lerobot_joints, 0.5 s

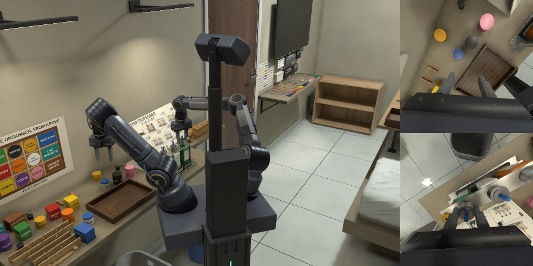R joints -2 65 53 67 -63 87 -138, 541 22 166, 0 0 -100, -26 97 0, 37. L joints 62 20 45 94 -35 69 -29, 404 439 194, -1 -1 -100, -39 -92 1, 55. Torso joints 579. Base. Camera -1138 338 982, 88 -22 -41, -25 -97 -2
{"right_j1.pos": -2.3, "right_j2.pos": 65.2, "right_j3.pos": 53.4, "right_j4.pos": 67.3, "right_j5.pos": -62.6, "right_j6.pos": 86.9, "right_j7.pos": -138.3, "right_grip.pos": 33, "left_j1.pos": 62.0, "left_j2.pos": 20.1, "left_j3.pos": 45.3, "left_j4.pos": 94.3, "left_j5.pos": -35.5, "left_j6.pos": 68.6, "left_j7.pos": -29.3, "left_grip.pos": 50, "t1.pos": 579.5, "forward.pos": 0.0, "left.pos": 0.0, "turn_left.pos": 0.0}

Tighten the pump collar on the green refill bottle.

{"right_j1.pos": -3.2, "right_j2.pos": 64.3, "right_j3.pos": 50.7, "right_j4.pos": 67.3, "right_j5.pos": -60.4, "right_j6.pos": 85.4, "right_j7.pos": -111.6, "right_grip.pos": 0, "left_j1.pos": 61.9, "left_j2.pos": 20.2, "left_j3.pos": 45.2, "left_j4.pos": 94.4, "left_j5.pos": -35.6, "left_j6.pos": 68.5, "left_j7.pos": -29.2, "left_grip.pos": 50, "t1.pos": 580.5, "forward.pos": 0.0, "left.pos": 0.1, "turn_left.pos": 0.0}
